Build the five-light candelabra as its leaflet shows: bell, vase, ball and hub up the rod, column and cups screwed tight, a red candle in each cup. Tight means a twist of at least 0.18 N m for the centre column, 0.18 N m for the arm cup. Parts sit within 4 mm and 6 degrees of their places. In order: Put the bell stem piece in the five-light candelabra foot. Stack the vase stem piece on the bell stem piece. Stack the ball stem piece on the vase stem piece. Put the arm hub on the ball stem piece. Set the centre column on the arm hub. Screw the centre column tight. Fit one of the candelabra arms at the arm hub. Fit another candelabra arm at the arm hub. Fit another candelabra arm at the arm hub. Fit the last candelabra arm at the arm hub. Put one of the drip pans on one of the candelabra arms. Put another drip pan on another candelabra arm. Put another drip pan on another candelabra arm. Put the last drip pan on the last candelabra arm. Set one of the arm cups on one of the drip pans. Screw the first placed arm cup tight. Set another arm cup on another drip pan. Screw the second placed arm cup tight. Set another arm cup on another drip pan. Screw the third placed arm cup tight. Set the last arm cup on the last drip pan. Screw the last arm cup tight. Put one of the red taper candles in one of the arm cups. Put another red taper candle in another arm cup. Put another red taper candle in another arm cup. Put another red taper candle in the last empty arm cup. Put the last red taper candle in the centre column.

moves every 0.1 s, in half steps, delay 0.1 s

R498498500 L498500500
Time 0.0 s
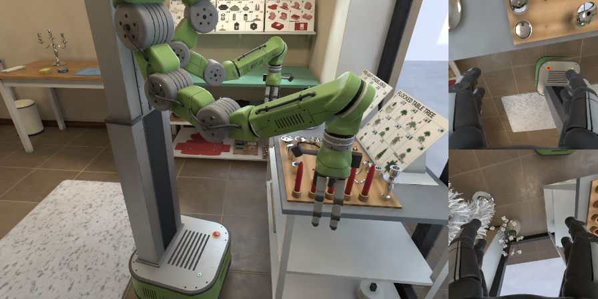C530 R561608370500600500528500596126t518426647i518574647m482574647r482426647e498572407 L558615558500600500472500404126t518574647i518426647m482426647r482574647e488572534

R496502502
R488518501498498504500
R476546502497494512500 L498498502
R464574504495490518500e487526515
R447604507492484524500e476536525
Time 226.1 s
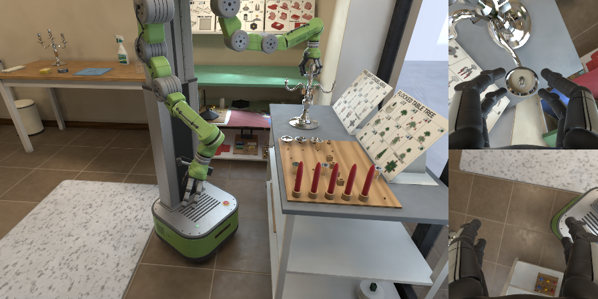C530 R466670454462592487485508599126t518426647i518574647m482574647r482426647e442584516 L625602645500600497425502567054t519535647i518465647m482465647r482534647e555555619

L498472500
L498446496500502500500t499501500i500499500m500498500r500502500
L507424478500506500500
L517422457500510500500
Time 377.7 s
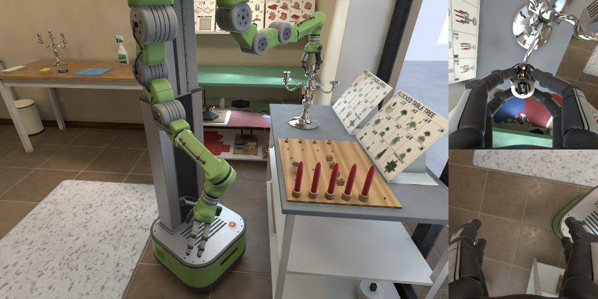C530 R475679409462592487485508599126t518426647i518574647m482574647r482426647e451595471 L625595645498600495402497478024t518520647i518480646m482480646r482520646e567541599

L496498500502386504500e498502500
L496496500502388504500e500500498
L496498500502388504500e502502500
L496498498502386504500
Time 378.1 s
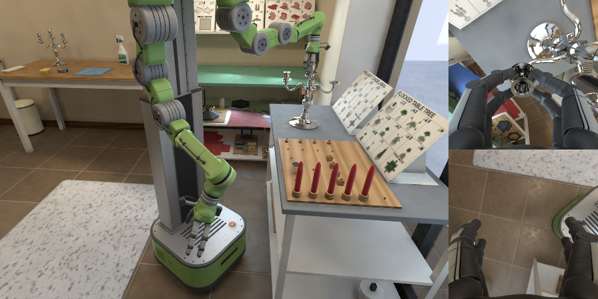C530 R475679409462592487485508599126t518426647i518574647m482574647r482426647e451595471 L625595645499600495449495414024t518520647i518480646m482480646r482520646e567541599

L496498498502386504500e500494500
L498496500502386504500t500497500i500502500m500502500r500497500e502498500
L498498500502388506500t500495500i500505500m500504500r500495500e504504502
L498496500502398504500t500495500
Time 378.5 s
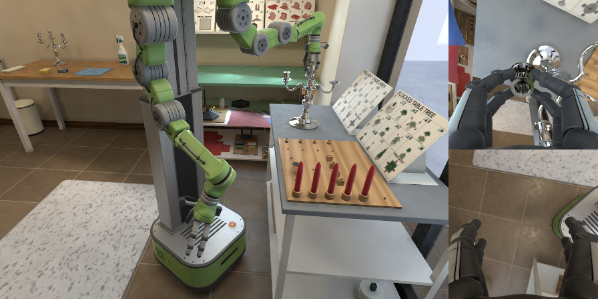C530 R475679409462592487485508599126t518426647i518574647m482574647r482426647e451595471 L625595645499600496529496404022t518519647i518481646m482480646r482519646e567541598

L498498498500454502500t500495500i500505500m500504500r500495500
Re500498500 L496498500500518498500t500495500i500505500m500504500r500495500e502510502
L496498500500572496500t500495500i500501500m500504500r500495500
L496498500498600496500t500497500i500499500m500504500r500495500
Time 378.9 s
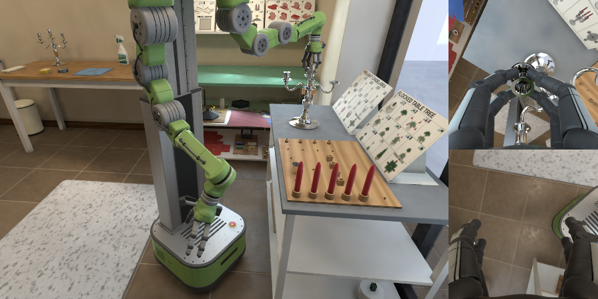C530 R475679409463592487485508599126t518426647i518574647m482574647r482426647e451595471 L625595645499600496546497411011t518512647i518486647m482485646r482514647e567541598

L496498498498612496500t500498499i500504499m500502499r500497499
L496498500498614494500t500494497i500512495m500509496r500490495
L496498500498614494500t500489495i500519492m500516493r500483492
L496498500498614494500t500488494i500520491m500518492r500482491
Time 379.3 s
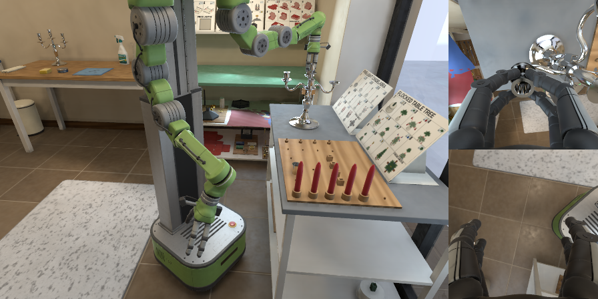C530 R475679409462592487485508599126t518426647i518574647m482574647r482426647e451595471 L625595645499600496468496405005t519510646i518488646m482487645r482511646e567545599

L496496500498614496500
L496496500498612496500t499490495i500517492
L498496500498612494500
L498498500498614494500
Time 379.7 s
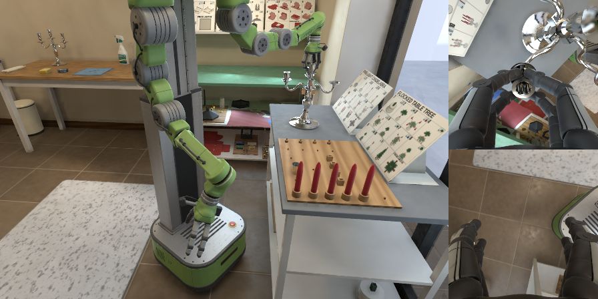C530 R475679409462592487485508599126t518426647i518574647m482574647r482426647e451595471 L625595645499600495409497459002t520508645i518490645m482490645r482510645e568548599

L496496500498614496500
L496496500498612496500
L496496500498614494500
L496498498496614494500
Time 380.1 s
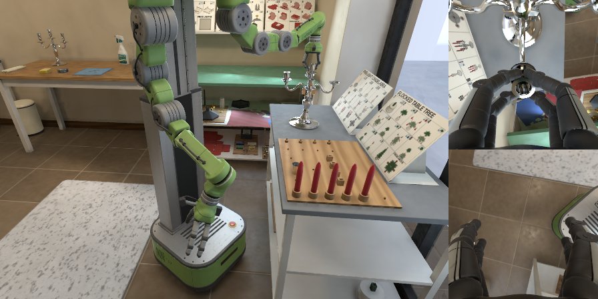C530 R475679409462592487485508599126t518426647i518574647m482574647r482426647e451595471 L625595645498600495407500538002t519508645i518490645m482490645r482510645e568550600

L496498498496614496500
L496498498498612496500
L498496498498614494500
L496496500498614496500
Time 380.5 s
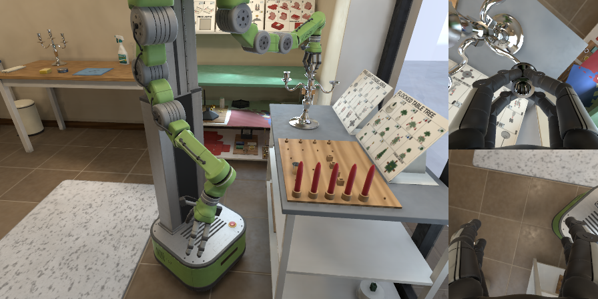C530 R475679409462592487485508599126t518426647i518574647m482574647r482426647e451595471 L625595645498600495465504593002t519508645i518490645m482490645r482509645e569552600

L496496500498614496500
L496498498498614494500
L496498498498614494500
L496496500498612496500
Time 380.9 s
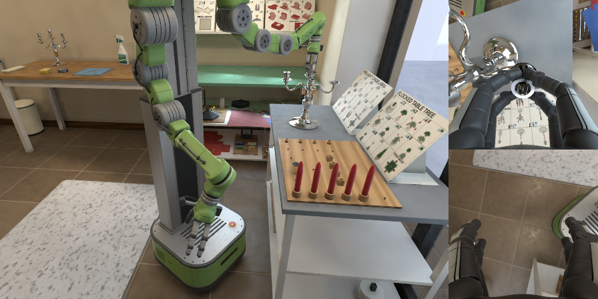C530 R475679409462592487485508599126t518426647i518574647m482574647r482426647e451595471 L625595645498600495545505589002t519508645i518490645m482490645r482509645e569554600

L496496500498614496500t499496497i500510495m500509496r500490495
L496498498498602496500t499505500i500499499m500498500r500502499
L496496498500546498500t499511501i500491501m500491501r500509501
L496496500500480500500t499512502i500490502m500490502r500510502
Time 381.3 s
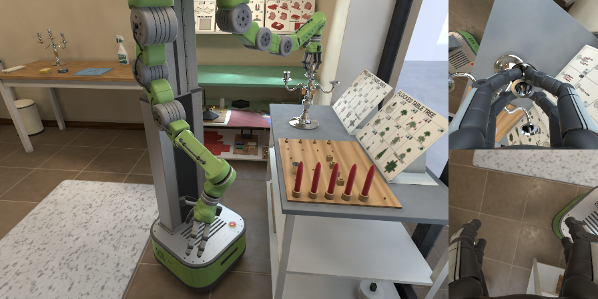C530 R475679409462592487485508599126t518426647i518574647m482574647r482426647e451595471 L625595645497600496593504536005t519510645i518489645m482489645r482511645e570556601

L496496500500428502500t499511502i500489502m500490502r500510502
L496498500502400504500t500504501i500494501m500495501r500505501
L496498500502388504500i500499500m500499500r500501500
L496498498502386504500t500498500
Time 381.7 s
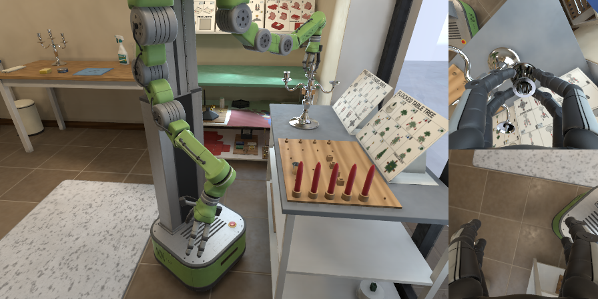C530 R475679409462592487485508599126t518426647i518574647m482574647r482426647e451595471 L625595645498600496562505579027t518522647i518478647m482479647r482521647e570554600

L496498498502386506500
L496498500502388506500
L498498500502388504500
L496498500502388504500
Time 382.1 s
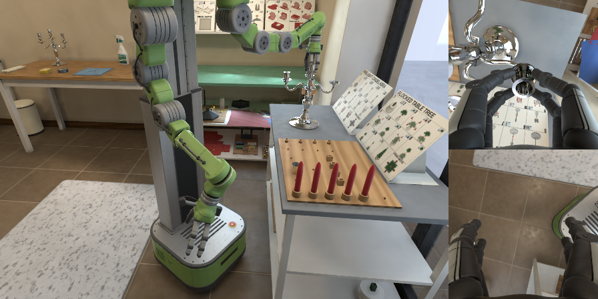C530 R475679409462592487485508599126t518426647i518574647m482574647r482426647e451595471 L625595645498600495485504599024t518520647i518480647m482480646r482520647e569551600

L496498500502386504500
L496498500502386504500
L496498500502388504500
L496496500502386504500
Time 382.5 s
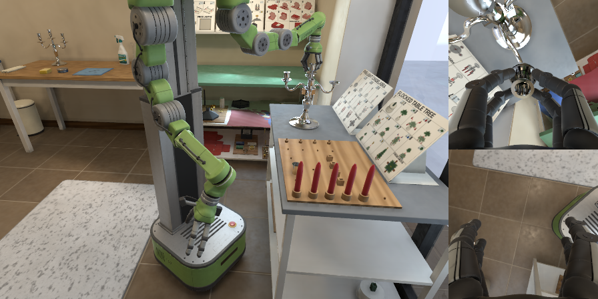C530 R475679409462592487485508599126t518426647i518574647m482574647r482426647e451595471 L625595645498600495417501556024t518520647i518480647m482480646r482520647e568548599

L496498500500386504500
L496498500500388504500
L498496500502388504500
L498496498502386506500
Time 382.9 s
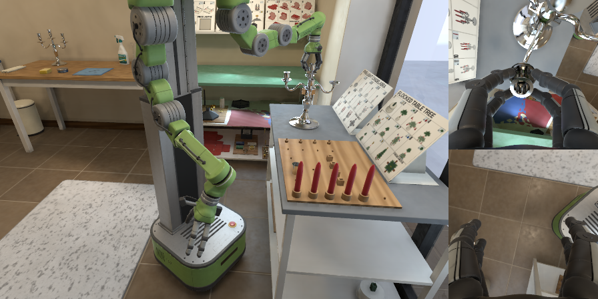C530 R475679409462592487485508599126t518426647i518574647m482574647r482426647e451595471 L625595645499600495402498478024t518520647i518480647m482480646r482520647e567543599

L498498498502386504500
L496498500502386504500
L496498500502388504500
L496496500502388504500
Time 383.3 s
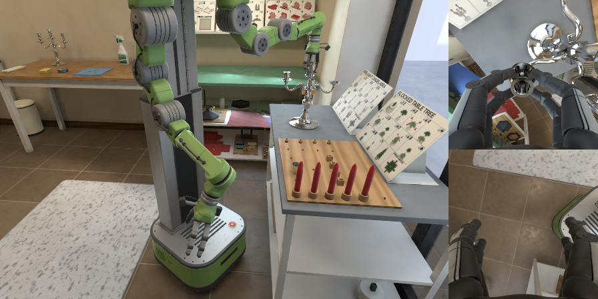C530 R475679409462592487485508599126t518426647i518574647m482574647r482426647e451595471 L625595645499600495450495413024t518520647i518480647m482480646r482520647e566537598

L498496500502388504500
L496498500502388506500t500497500i500503500m500502500r500497500
L498498500502386506500t500495500i500506500m500505500r500495500
L498498498502394504500t500495500r500495500
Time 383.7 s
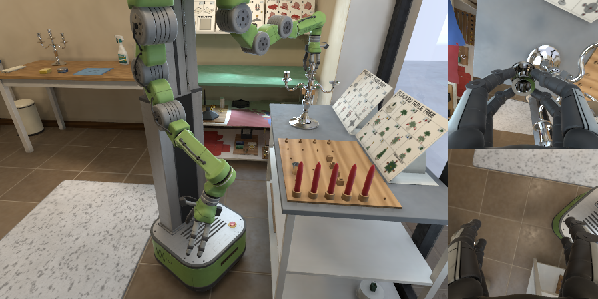C530 R475679409462592487485508599126t518426647i518574647m482574647r482426647e451595471 L625595645498600496529496404022t518518647i518481647m482480646r482519647e566534598

L496498498502432502500t500495500i500506500m500505500r500495500
Lt500495500i500506500m500505500r500495500
L496498500500496500500t500494500i500501500m500505500r500495500
Lt500500499m500505500r500495500
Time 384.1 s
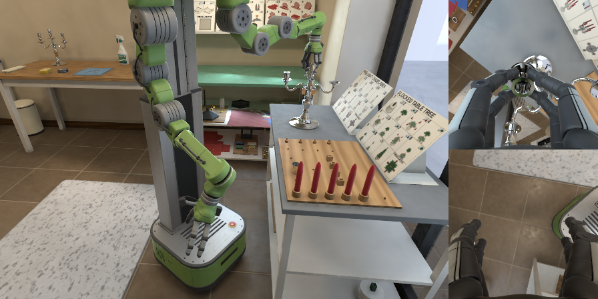C530 R475679409462592487485508599126t518426647i518574647m482574647r482426647e451595471 L625595645498600496564498424012t518513647i518486647m482486647r482513647e566534598

Lm500500499r500495500
L496498500500504500500t500494498i500508497m500506498r500495498
Re500498500 L498498500500522498500t500488496i500515494m500512495r500489495e502522502
L498498500500546498500t500487496i500517493m500515494r500487493
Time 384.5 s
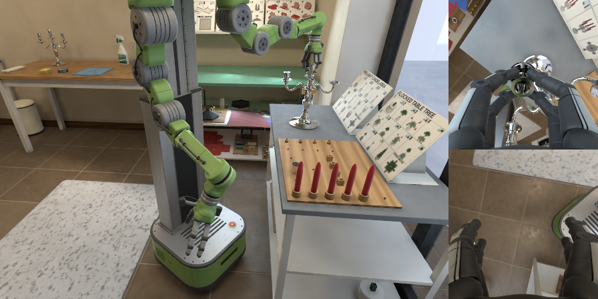C530 R475679409462592487485508599126t518426647i518574647m482574647r482426647e451595471 L625595645498600496563498422010t518512647i518486647m482487646r482511647e566534598

L496498500498576496500i500517493
L496496500498600496500r500488494
L496496500498612494500
Re500498500 L496496498498614494500t499489495i500518492m500512494r500486493e504526504
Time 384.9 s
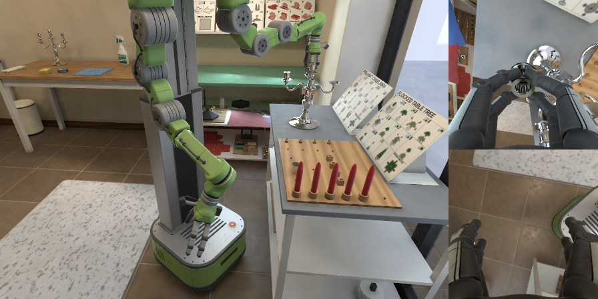C530 R475679409462592487485508599126t518426647i518574647m482574647r482426647e451595471 L625595645499600496509496400005t520509646i518488646m482491645r482509645e566539598

L496498500498614496500t499488494i500520491m500514493r500485492
L496498500498614496500t499487494m500515493r500484492
L496496500498614496500
L496498500498614494500
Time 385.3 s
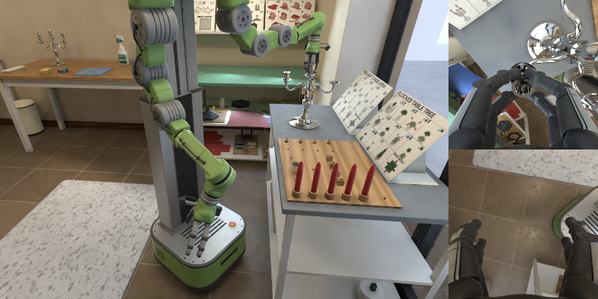C530 R475679409462592487485508599126t518426647i518574647m482574647r482426647e451595471 L625595645499600495433496426004t520509646i518489646m482492645r482508645e567544599

Re500498500 L498498500498614494500e506522506
L496498500498614496500
L496498500498612496500
L496498498498612496500
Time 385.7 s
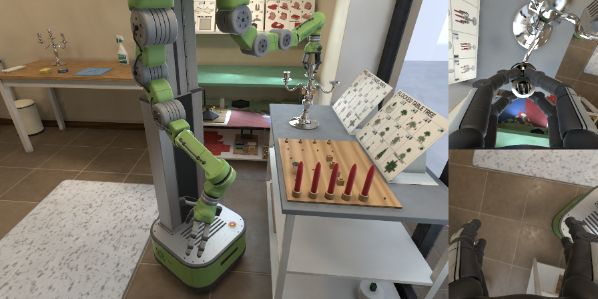C530 R475679409462592487485508599126t518426647i518574647m482574647r482426647e451595471 L625595645499600495400498499003t520508646i518489646m482492645r482508645e568548599

L496498498498612496500t498488494i501520490m501513494r501484492
L496498498498614494500
L498498498496614494500i501520490m501513494r501485493
L496498500498614496500
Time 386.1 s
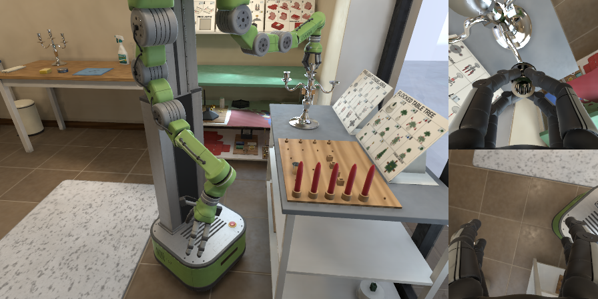C530 R475679409462592487485508599126t518426647i518574647m482574647r482426647e451595471 L625595645499600495430502572004t520508646i518489646m482492645r482508645e568551600

L496496500498614496500
L496496498498614496500i501520490m501513494r501485493
L496496498498614494500i501520491m501513494r501485493
L496498500498612494500i501520490m501513494r501485493e502500500
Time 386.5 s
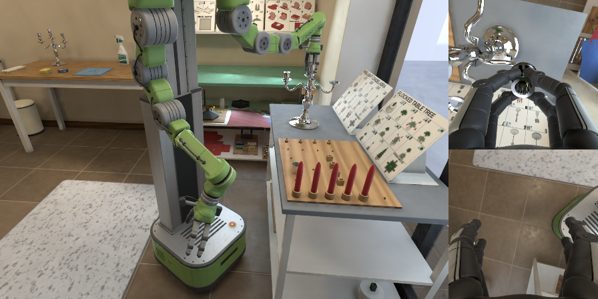C530 R475679409462592487485508599126t518426647i518574647m482574647r482426647e451595471 L625595645498600495505505600003t520508646i518489646m482492645r482508645e569553600

Re498506502 L496498500498612494500i502520490m502513494r501485493e500492500
L496496500498614496500t498491496i501516493m501510496r501488495
L496498498498614496500t499497499i500505498m500503499r500496499
L498496498498604494500t500501500i500499500m500499500r500501500
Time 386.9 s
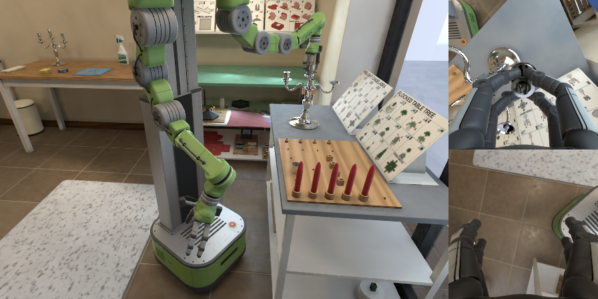C530 R475679409462592487485508599126t518426647i518574647m482574647r482426647e451596471 L625596645497600496577505564004t520508646i518489646m482492645r482508645e569553600

L496496500500546496500t500501500i500499500r500501500
L496496500500480500500t500502500i500499500m500499500r500502500
L496496500500428504500t500503500i500499500m500498500r500502500
L496496500502400504500t499507500i500495500m500494500r500506500
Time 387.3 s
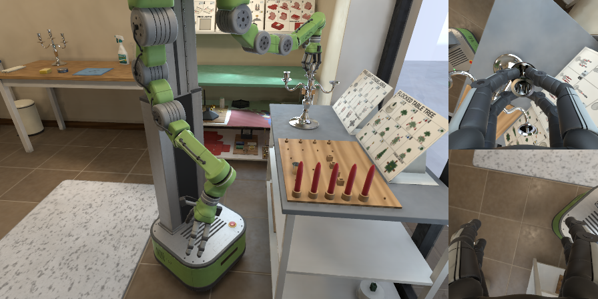C530 R475679409462592487485508599126t518426647i518574647m482574647r482426647e451595471 L625596645498600496587504550008t520510646i518486647m482490646r482510645e569554600

L496498500502388504500t498510500i500491499m500490500r500511500
L496498498502388506500i500491499m500488500r500512500
L496498500502386506500t499504500i500496500m500493501r500509501
L498498500502386504500i500500501m500498501r500502501
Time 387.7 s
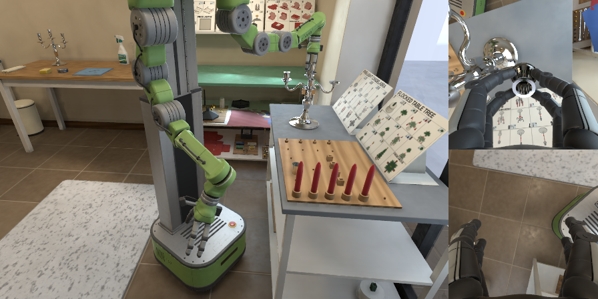C530 R475679409462592487485508599126t518426647i518574647m482574647r482426647e451595471 L625595645497600495526505597026t519520646i518479646m482480646r482520645e569551600

L498498500502386504500
L496498498502388504500i500502500
L496498498502388504500m500501500r500498500
L496498500502386504500r500499500e496482500
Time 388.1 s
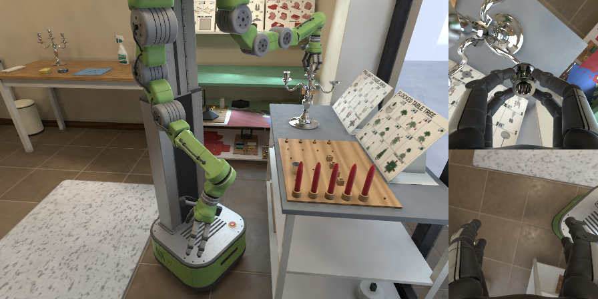C530 R475679409462592487485508599126t518426647i518574647m482574647r482426647e451595471 L625596645498600495447503585025t519520646i518480647m482479647r482521646e568546599

L496496500500386504500
L498498500500388504500e498486502
L496498500502386506500
L496498500502386506500e500488500
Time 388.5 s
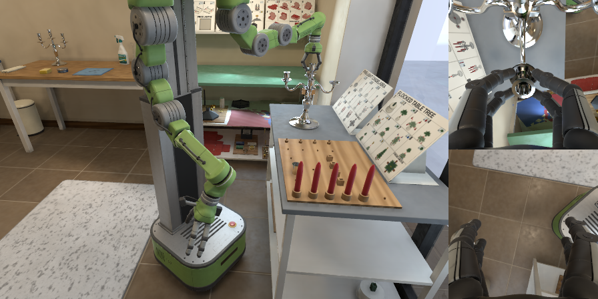C530 R475679409462592487485508599126t518426647i518574647m482574647r482426647e451595471 L625596645499600495402500519025t519520646i518480647m482480647r482520646e567543599

L498496500502386504500e498500500
L496498500502388504500e498504500
L496498500502388504500e498500500
L496498500502386504500e498500500
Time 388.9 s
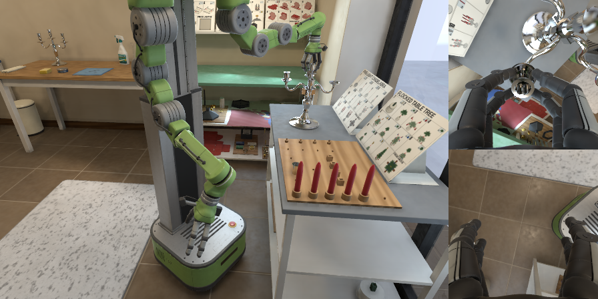C530 R475679409462592487485508599126t518426647i518574647m482574647r482426647e451595471 L625595645499600495419496441025t519520646i518480647m482480647r482520646e567542599

L496498498502386506500e500502500
L498498498502386506500e500502500
L498498500502386504500e500502500
L496498500502388504500t500498500i500503500m500503500r500498500e500500500
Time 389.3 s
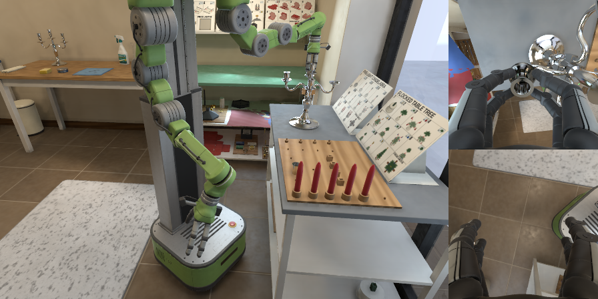C530 R475679409462592487485508599126t518426647i518574647m482574647r482426647e451595471 L625596645499600496488495401025t519520646i518480647m482480647r482520646e567542598

L496496500502386504500t500496500i500505500m500505500r500496500e500500500
L498496500502394504500i500505500r500496500
L498498500502432502500t500496500i500505500m500505500r500496500e502494500
L498498500500474500500t500496500i500505500m500505500r500496500
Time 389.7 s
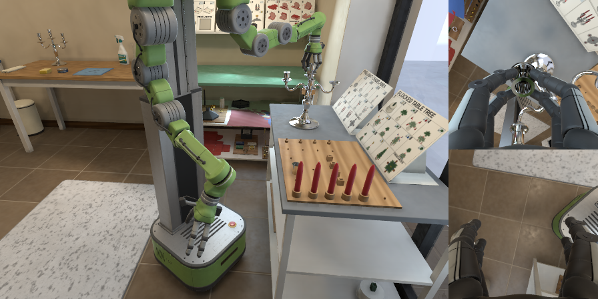C530 R475679409462592487485508599126t518426647i518574647m482574647r482426647e451595471 L625595645499600496561498421017t519517646i518484647m482484647r482517646e567541598

L496500498500496500500t500496500i500505500m500505500r500496500
Lt500496500i500500499m500505500r500496500
L496498498t500501500i500499500m500501500r500495500
L496498498500508500500r500495500
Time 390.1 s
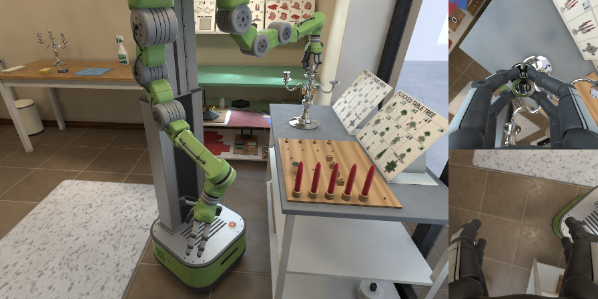C530 R475679409462592487485508599126t518426647i518574647m482574647r482426647e451595471 L625596645499600496565498424011t519513647i518486647m482488647r482513647e567541598

L496498500500546498500t500499500i500501500m500502499r500499500
Re500498500 L498498500498588496500t500493498i500509497m500510496r500493497e504520504
L498498500498608496500t500488496i500517493m500516493r500487493
L496498500498612494500t500486494i500522490m500519491r500481490
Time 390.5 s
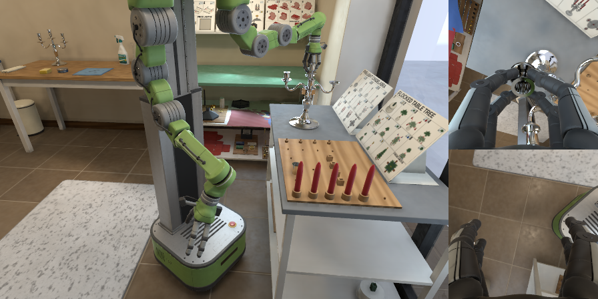C530 R475679409462592487485508599126t518426647i518574647m482574647r482426647e451595471 L625596645499600496528496404011t519513646i518486647m482491646r482510646e567543598

L496496500498614494500m500515493r500484492
L496496500498614496500t499487494m500512495r500487494
L496496500498614496500
L496498500498614494500
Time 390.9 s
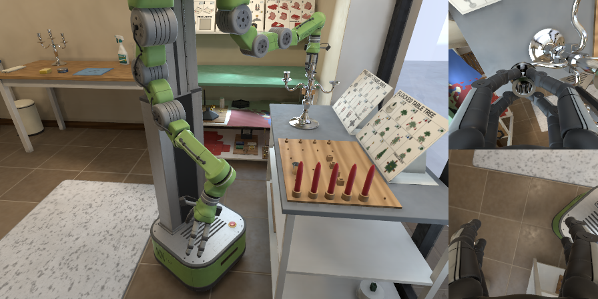C530 R475679409462592487485508599126t518426647i518574647m482574647r482426647e451595471 L625596645499600496449496414008t520511646i518488646m482494645r482507644e567547599

L496498500498614494500
L496498500498612496500
L498498498498614496500
L496498498498614496500m500509496r500490495
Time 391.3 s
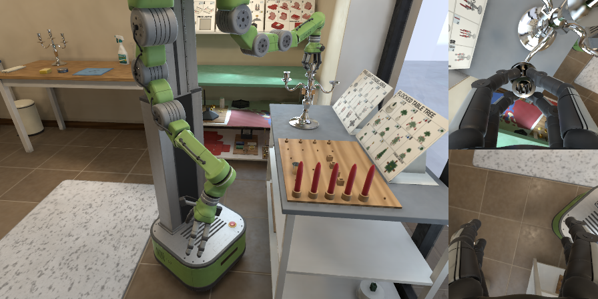C530 R475679409462592487485508599126t518426647i518574647m482574647r482426647e451595471 L625596645499600495402498478008t520511646i518488646m482496644r482505644e568549599

L496498498498614496500
L496498500498610494500
L498498500498594496500
L496498500498578496500
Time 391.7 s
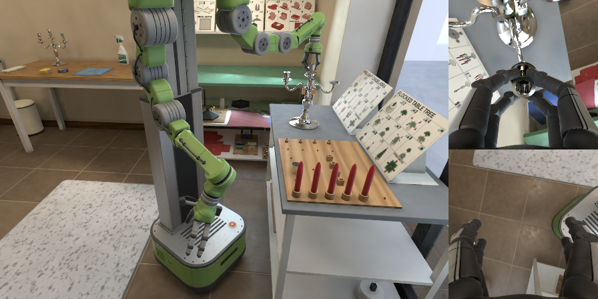C530 R475679409462592487485508599126t518426647i518574647m482574647r482426647e451595471 L625596645499600495417502555008t520511646i518488646m482496644r482505644e568552600

L496496498498570496500
L496498498498568498500
L496498500500568498500t498486493i501520490m501508496r501491496
L496498500500568496500
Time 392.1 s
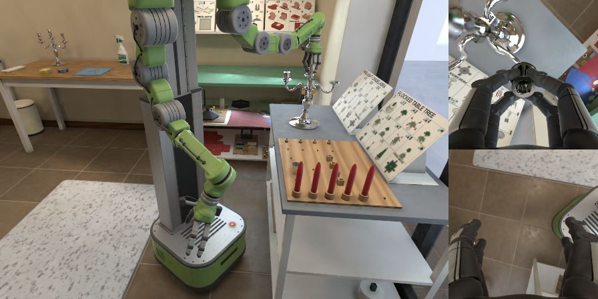C530 R475679409462592487485508599126t518426647i518574647m482574647r482426647e451595471 L625596645498600495454504589008t520511646i518488646m482496644r482505644e569553600

L496496498498568496500
L496496498498568498500
L496496500498568498500i501520490m501507497r501492497
L496498500500564498500
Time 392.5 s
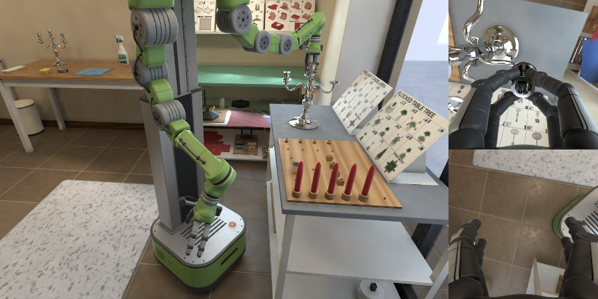C530 R475679409462592487485508599126t518426647i518574647m482574647r482426647e451595471 L625596645498600495502505600008t519511646i518487646m482496644r482505644e569554600

L496496500500540498500i501521489m501507497r501491496
Li501522489m501507497r501491496
hold
Li501521489m501506497r501491496
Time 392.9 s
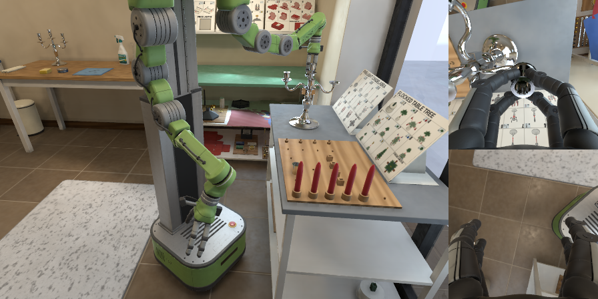C530 R475679409462592487485508599126t518426647i518574647m482574647r482426647e451595471 L625596645497600495525505597007t519510645i518487646m482497644r482506644e569555600

hold
L496496500500502500500i501521489m501506497r501491496
Li501521489m501506498r501491496
Li501521489m501506498r501491496
Li501521489m501506498r501491496
Li501522489m501506497r501491496
Li501522489m501506497r501491496
Li501522489m502505498r501491497
L496496500500506500500i501522489m502505498r502491497
L496496500500528498500i501522489m502505498r502491497
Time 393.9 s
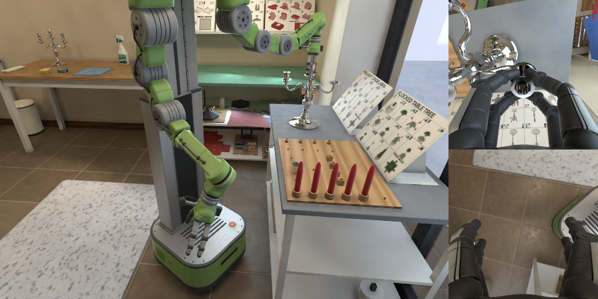C530 R475679409462592487485508599126t518426647i518574647m482574647r482426647e451595471 L625596645498600495525505597007t519510645i518487646m482497644r482506644e569555600

L496496500498554498500i502522489m502505498r502491496
L494496500498568498500t499490495i500519491m500512492r500487492
L494496500498566496500
L496496500500544498500
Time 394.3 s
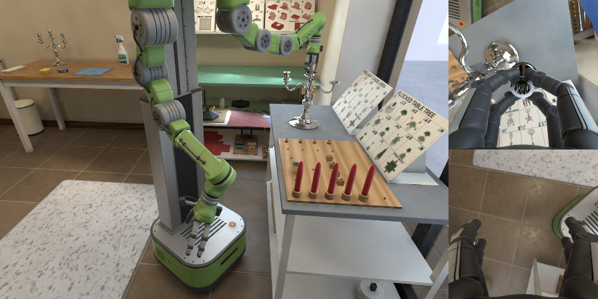C530 R475679409462592487485508599126t518426647i518574647m482574647r482426647e451595471 L625596645497600495554505584005t520508645i518487646m482498644r482506645e570555601

hold
hold
L494494502500502498500
hold
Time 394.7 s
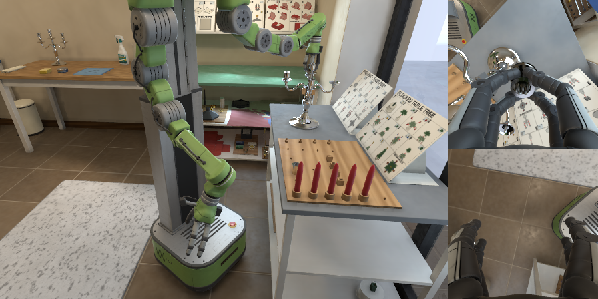C530 R475679409462592487485508599126t518426647i518574647m482574647r482426647e451595471 L625596644497600496569505572003t521506644i518487646m482499643r482509645e570556600

hold
L496494500
hold
Lt498494497m500509495r500484493
Lt498499499i500512495m500502498r500490496
Lt498508502i500500499m500489503r500503500
Lt498515503i500492501m500480504r500512502
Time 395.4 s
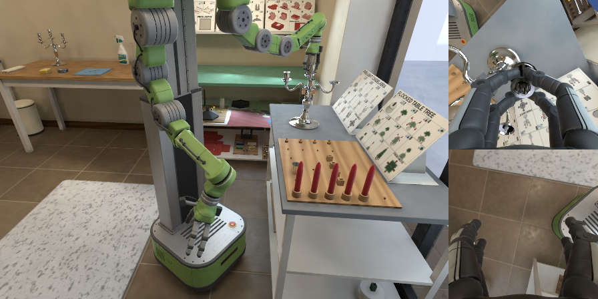C530 R475679409462592487485508599126t518426647i518574647m482574647r482426647e451595471 L625596645497600496569505572004t521506644i518487646m482499643r482509645e570556600

Lt498516503i500491500m500478504r500512501
Lt498513502i500493500m500477504
Lt499504500i500496500m500489501
Li500499500m500498500
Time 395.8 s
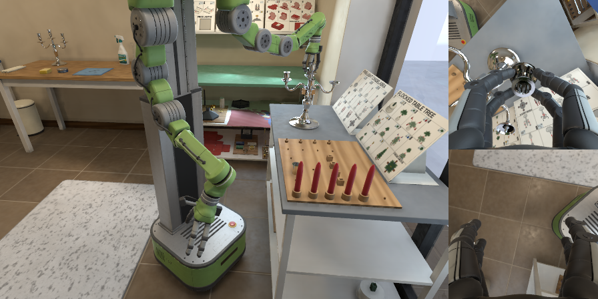C530 R475679409462592487485508599126t518426647i518574647m482574647r482426647e451595471 L625596645498600496569505572030t519523647i518478646m482477647r482521646e570556601

Lm500502500
Lt500499500m500503500
hold
hold
hold
